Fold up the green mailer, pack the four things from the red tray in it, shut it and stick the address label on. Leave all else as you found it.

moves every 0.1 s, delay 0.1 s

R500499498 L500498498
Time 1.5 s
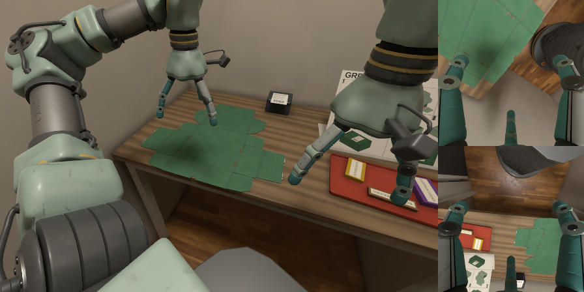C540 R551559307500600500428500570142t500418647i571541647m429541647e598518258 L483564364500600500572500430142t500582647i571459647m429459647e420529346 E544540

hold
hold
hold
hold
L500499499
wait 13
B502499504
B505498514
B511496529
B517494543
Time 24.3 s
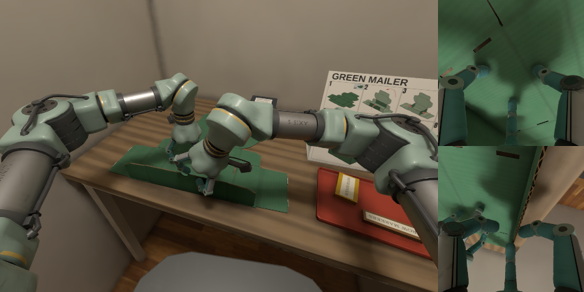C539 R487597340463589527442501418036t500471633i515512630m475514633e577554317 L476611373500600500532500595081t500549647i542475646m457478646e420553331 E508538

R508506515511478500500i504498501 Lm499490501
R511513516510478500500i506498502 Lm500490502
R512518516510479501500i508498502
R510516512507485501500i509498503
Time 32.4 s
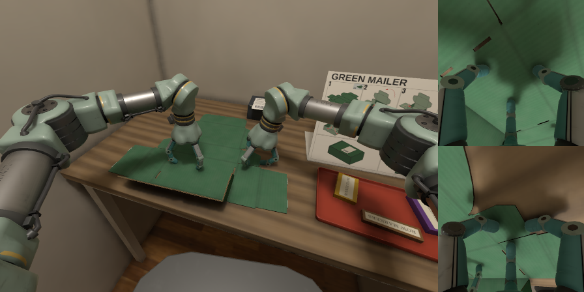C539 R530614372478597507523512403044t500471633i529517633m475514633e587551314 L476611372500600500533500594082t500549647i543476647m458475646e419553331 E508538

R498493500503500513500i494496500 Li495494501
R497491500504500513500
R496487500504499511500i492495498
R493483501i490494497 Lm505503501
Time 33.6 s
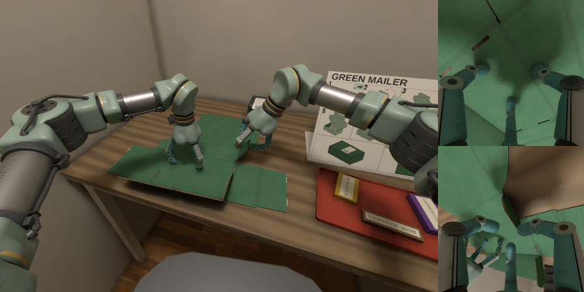C539 R521597375459591512520521404035t500471633i517509628m475514633e589549313 L476611372500600500533500594082t500549647i543474647m459476647e419553331 E508538

R458509512i503503503
R460519511i505504503
R465528510i507505504
R469533509i506504503 Lt500499500i493499501
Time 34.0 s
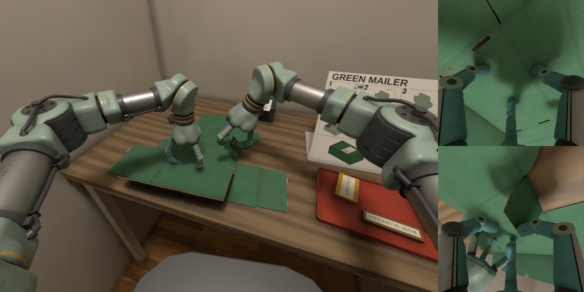C539 R507599379459591511520521404036t500471633i518511630m475514633e575549317 L476611372500600500533500594082t500549647i542474646m458476646e419553331 E508538

R477529507i505504503 Lm501501501
R486519504i505503502 Lm501501502
R499501500500500499500
R512483496499500496500
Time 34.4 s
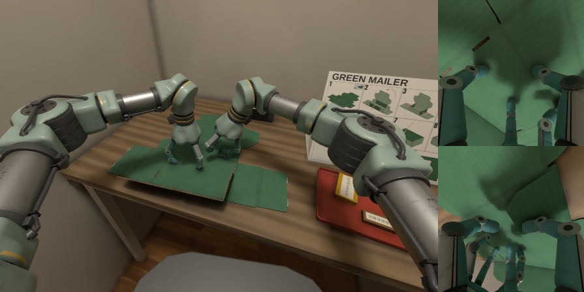C539 R498608381459591511520521404041t500471633i525515633m475514633e566555319 L476611372500600500533500595082t500549647i542474646m458476646e419553331 E508538

R523470493499500495500 Li494500502m500501502
R531465491i501500500
R535467490 Li494501502
R537469490i499499499
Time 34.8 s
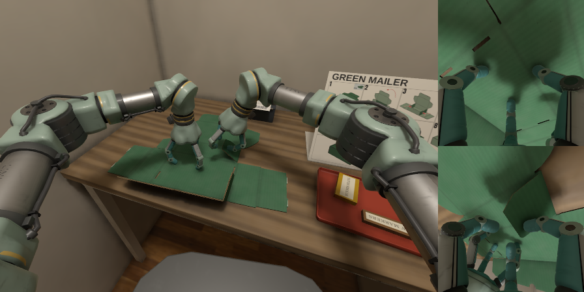C539 R504601379463592511521519404043t500471633i526516634m475514633e570549318 L476611372500600500532500595081t500548647i542475646m458476647e419553331 E508538

R527466488499500499500
R510461486499500498500
R504466479498500496500 Li494501501m499500501
R516484471498500495500
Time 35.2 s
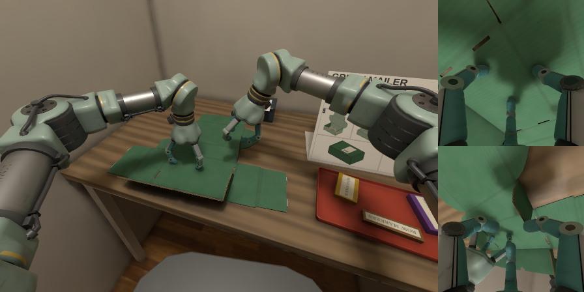C539 R513590376464593511521519404042t500471633i526515633m475514633e579542315 L476611372500600499532501595081t500548647i542475647m459476647e419553331 E508538

R534505466498500495500
R547518464498500495500
R550523463498500495500 Li495501501
R549525463498500495500 Lt500501500m499499501
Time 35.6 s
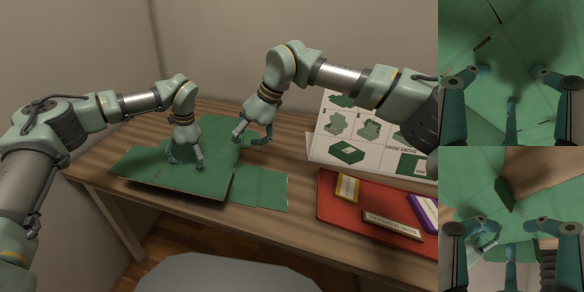C539 R522588365469595509522516404042t500471633i526515633m475514633e590538311 L476611372500600500532501595081t500548647i542475647m458476646e420553331 E508538

R546526462498500495500
R545528462498500495500 Li494502501
R541532463498500495500
R536538466498500495500
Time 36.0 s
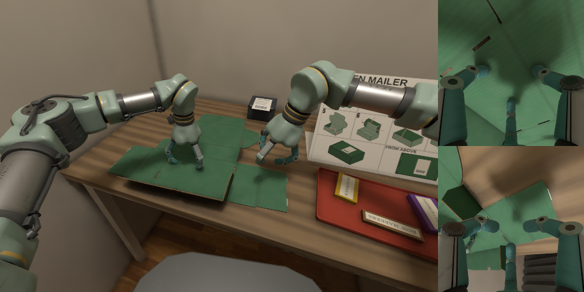C539 R538597353475597508522513403042t500471633i526515633m475514633e606541303 L476611372500600500532500595081t500549647i542475647m458476646e419553331 E508538

R526534473 Lm498499502
R514522484
R505509493
Li494503501
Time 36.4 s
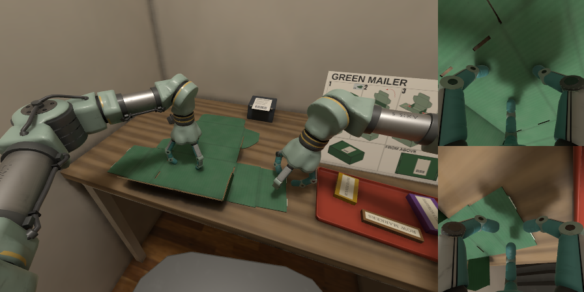C539 R548608343479598506522511403042t500471633i526515633m475514633e616546296 L476611372499600500532501595081t500549647i542475647m459476646e419553331 E508538

Lm497498502
R499499500500500499500
hold
hold
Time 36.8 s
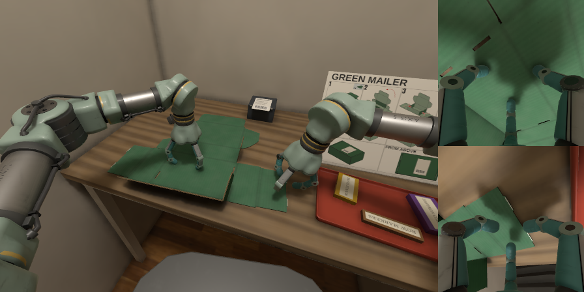C539 R549608343480598506523511403042t500471633i526515633m475514633e616547296 L476611372500600499532501595082t500549647i542475647m459476646e419553331 E508538

R498508503500499500500
R498516506500498500500
R498519506
R498515504 Lm496498502
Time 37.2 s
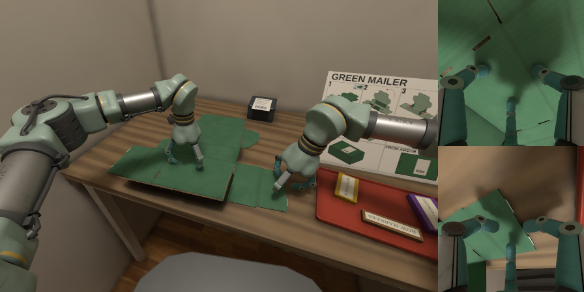C539 R548612344480598506524511403042t500471633i526515633m475514633e616548297 L476611372500600499532501595082t500549647i542475647m459476646e419553331 E508538

R495507502 Li494504501
R492503502 Lm496497502
R489501503
R489500503500500501500
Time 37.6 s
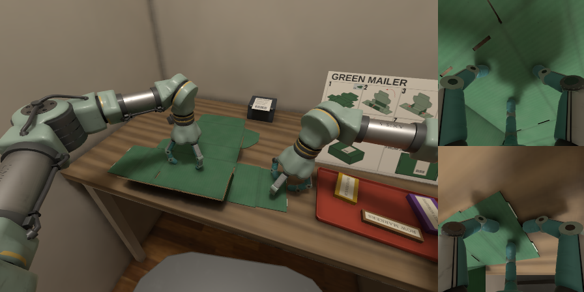C539 R547614345480598506524511404042t500471633i525515632m475514633e614550298 L476611372500600499532501595081t500549647i542475647m459476647e419553331 E508538

R493499502501500505500i500500501 Lm495497502
R496497501502500510500
R498495501504500514500i496497500
R498494500504500516500i495497500
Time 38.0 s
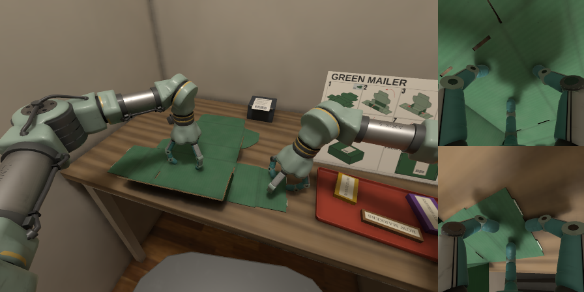C539 R545613345474596507523513404045t500471633i529517633m475514633e614551299 L476611372500600499532501595081t500549647i543475647m459476647e419553331 E508538

R498491500505500517500i494496499
R497488500504499516500i492495499 Li494504500m494496501
R494484501503499511500i491494498 Lm493496501
R490480502i489493497 Li494505500
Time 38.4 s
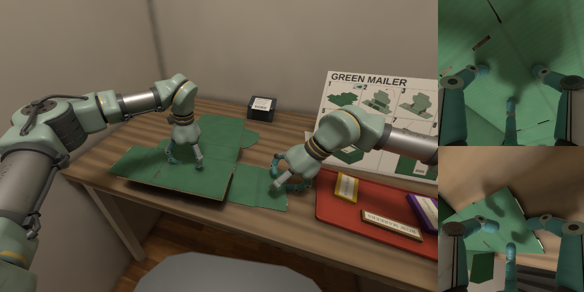C539 R545610345458590511520522404046t500471633i531518635m475514633e621556292 L476611372500600499532501595082t500549647i543475647m459476646e419553331 E508538

R485475504501500503500i487493496
R480472505t500501500i493496499m501500500 Li493505501
R473470507t500504499i491495498m504498498 Lm492496502
R467472508m505497498 Lt500499500
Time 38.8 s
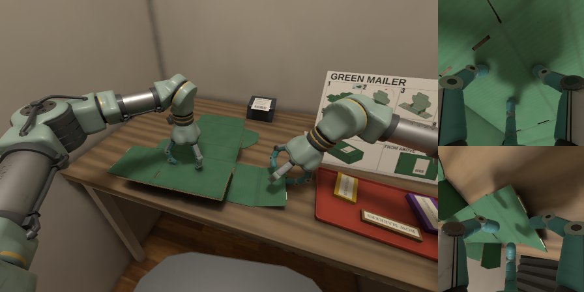C539 R542602346456589512519523405049t500472633i536521636m476514633e620554293 L475611372500600500532500595082t500549647i543475646m459476646e418553332 E508538

R462479510500499500500
R459488510499499498500t500503499i485491496m504498499 Li492506501m491496502
R465500509498499495500t500504499i490493498m504498499
R476506506498500493500t500505499i496497500m505497499
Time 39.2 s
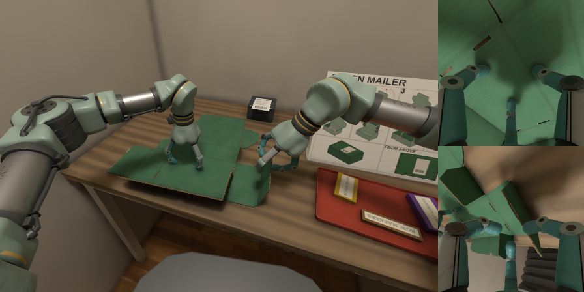C539 R531595349458590511521522405032t500476631i523513629m481511631e613548299 L476611372500600499532501595081t500548647i542476647m458476647e419553332 E508538

R488509503498500491500t500504499i498498500m504497498
R494509502498500490500t500504499i499499501m504497498 Lt500501500i495505500m493495501
R498509501497500490500t500504499i499499502m505497498
R500509500497500491500t500504499i500500503m504498499 Li496505500
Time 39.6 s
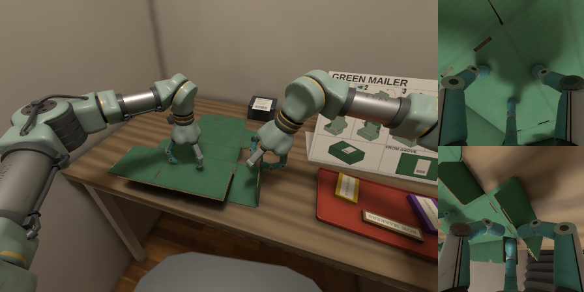C539 R527597350467594509523517404019t500482630i516509626m486508629e605545305 L476611372500600499531501595081t500548647i541476646m457476647e419553331 E508538

R503508499498500491500t500505499i499499503m505497499
R505508499498500492500m503498500 Li496505501
R506506498498500492500t500501501i502501502m500501502 Lm493495502
R506505498498500492500t500500502i501500502m499501502
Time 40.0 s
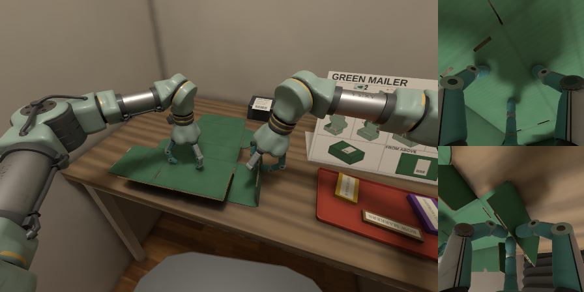C539 R529600349477597506524512404011t500487629i515509629m490505628e601542307 L476611372500600499531500595081t500548647i541475646m457476646e419553331 E508538

R506504498498500493500t500501502i500500502m500500502 Li496506501
R506503499498500493500t500502500i498499500m501499500 Li496506501
R506503499498500494500t500503499i496498499m503498499
R506502499498500494500t500503498i495497498m504498498 Lm493494501
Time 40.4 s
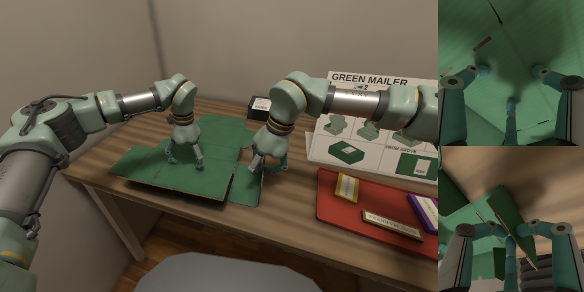C539 R531601349485599504525508404011t500488631i516509630m490506630e598540307 L476611372500600499531501595081t500549647i542475646m458476647e419553331 E508538

R504501499t500503499i495497498m504498498 Li496506501
Rt500503499i495497498m504498498
Rt500504499i496497498m504498498 Li497506501
Rt500504499i495497498m504497498
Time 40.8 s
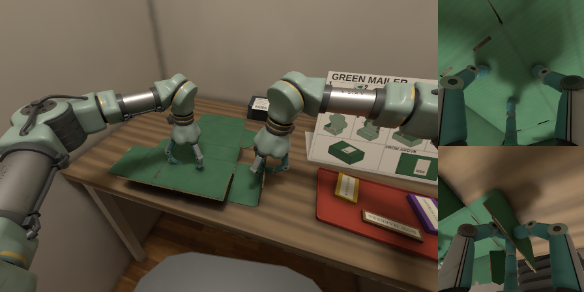C539 R533602348489599503525505403003t500492629i511506629m494504628e597538308 L476611372500600499531501595081t500549647i542475646m458476646e419553331 E508538

hold
Rt500503499m504497498
Rt500504499m505497498 Lm492494502
Ri495497498 Li497506502
Rt500504498
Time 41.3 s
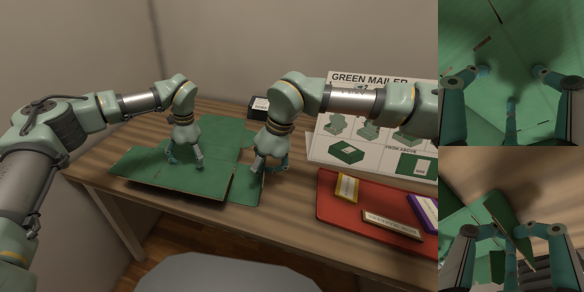C539 R533602348489599503525505403002t500493630i511506630m494504630e597538308 L476611372500600499531501595081t500549647i542475646m458476646e419553331 E508538

R497494501500500498500t500504498i494497497m506496496
R493482502499500496500i494496497 Lm492494501
R487471503499500494500
R481467505498500494500t500505497i493496496 Lm491494501
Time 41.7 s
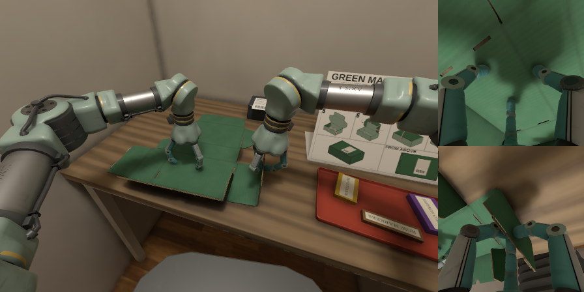C539 R531599349492600502526504403002t500493631i511506631m494504630e595537308 L476611372500600499531501595081t500549647i542475647m458476647e419553331 E508538

R476468506498500493500m507496495
R471472508498500493500 Li497507501
R468476509498500493500t500506496i491495494m508495494
R465481509498500493500t500507495i490494493m510495492
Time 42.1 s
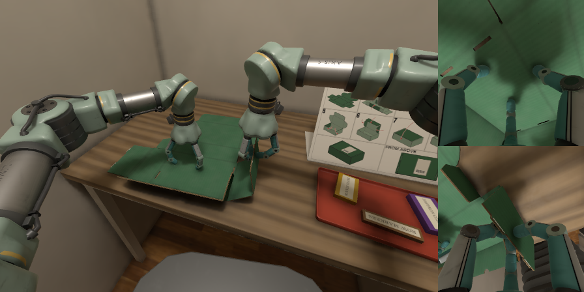C539 R524589351500600500526500403002t500493632i511506631m494503631e583528310 L476611372499600499531501595081t500549647i542475647m458476647e419553331 E508538

R470486508499500494500i489494493m510494492 Li498506500
R481492505t500508494 Lm491493501
R499499500500500500500t500507495i490494494m509495493
R520506495501500505500t500502497i494497497m503499496
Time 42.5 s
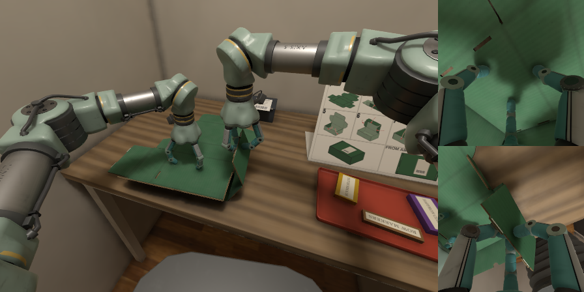C539 R515584353507600498526497403002t500493632i512506631m494503631e568523312 L476611372500600499531501595081t500549647i542476646m458476647e420553331 E508538

R531509492502500508500t500494500i500500501m495504500
R531511492502500509500t500492501i502502502m492505501
R523510494502500507500t500489502i505503502m490507502
R517509495501500506500t500493501i505503502 Li499507501m491493501
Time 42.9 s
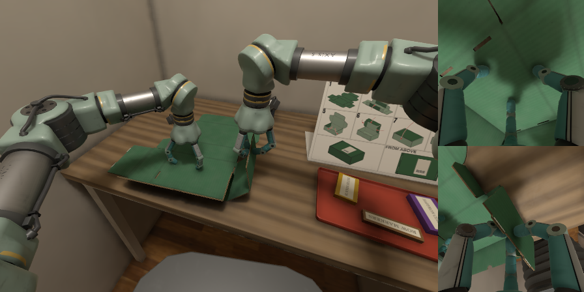C539 R523587351499600500526501403011t500486632i513507632m489506632e580525311 L476611372500600499531501595082t500549647i542475646m458476646e419553331 E508538

R514505496501500505500t500494500i506504501m494504501 Lt500499500
R512499497501500504500i505503500m497502500
R509490498501500503500t500496500i505503500m496502500
R506483498501500503500t500497500i502501499
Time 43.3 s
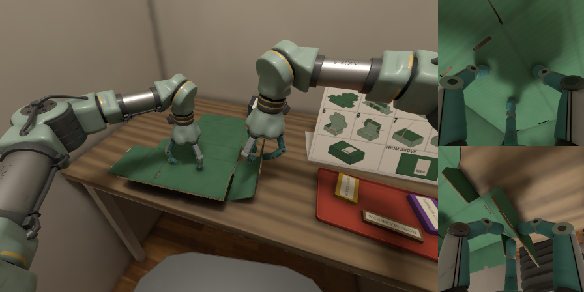C539 R528588350493600502526504403027t500479633i519511633m482511633e589529308 L476611372500600499531501595082t500549647i542475646m458476646e419553331 E508538

R505475499t500497500
R505470498500500502500
R505473499500500502500 Li499507502
R503483499
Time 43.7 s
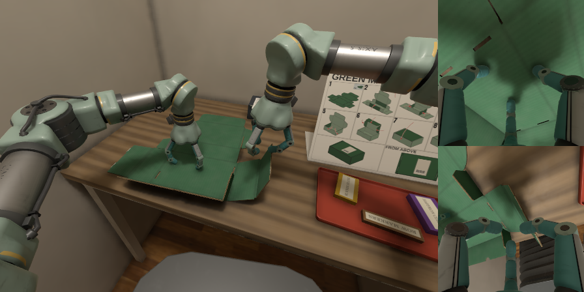C539 R530580349491600503526505403032t500476633i521512633m479512633e591525306 L476611372500600499531500595081t500549647i542475646m458476646e419553331 E508538

Lm490493501
hold
hold
Lt500501500
Li500507501
hold
R501500500
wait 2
